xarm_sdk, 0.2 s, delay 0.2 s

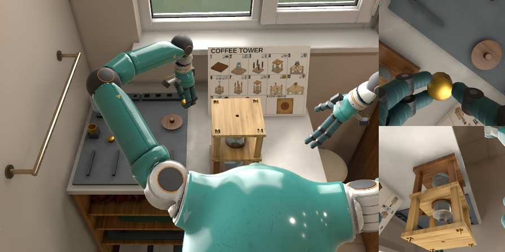R 328 -171 1133, 14 53 -84, -97 24 0, 126, tips 0 -75 146, 12 74 147, -12 74 147. L 487 252 1054, -1 0 -100, 78 63 -1, 19, tips 0 18 145, 12 -18 146, -12 -17 146. Base. Camera -471 95 1971, 67 10 -74, 11 -99 -4
right.set_servo_cartesian([328.1, -171.2, 1132.8, -179.7, 33.1, -103.9])
right.set_gripper_position(850)
right.move_thumb(0.0, -74.9, 145.6)
right.move_index(11.5, 73.7, 146.7)
right.move_middle(-11.5, 73.7, 146.7)
left.set_servo_cartesian([487.2, 252.5, 1054.0, -179.7, -0.2, 129.0])
left.set_gripper_position(125)
left.move_thumb(0.0, 18.2, 145.1)
left.move_index(11.5, -18.4, 146.5)
left.move_middle(-11.5, -16.6, 146.2)
base.move(0.0, 0.0, 0.0)

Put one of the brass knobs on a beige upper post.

right.set_servo_cartesian([327.9, -171.3, 1132.9, -179.7, 33.1, -103.9])
left.set_servo_cartesian([473.7, 179.5, 1123.4, -179.4, -0.3, 161.1])
left.set_gripper_position(26)
left.move_thumb(0.0, 5.4, 140.3)
left.move_index(11.5, -7.7, 142.6)
left.move_middle(-11.5, -8.1, 143.2)
base.move(0.0, 0.1, 0.0)
